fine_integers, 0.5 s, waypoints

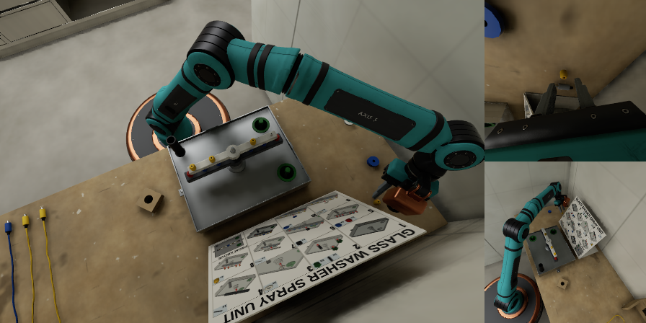R 706 611 46, 23 -32 -92, 80 60 0, 36. Camera 725 220 712, -36 6 -93, 29 95 -6
70628,61096,4552,12463,24759,-2575,3603

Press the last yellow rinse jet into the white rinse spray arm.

70628,61095,3152,12372,24877,-2448,3603
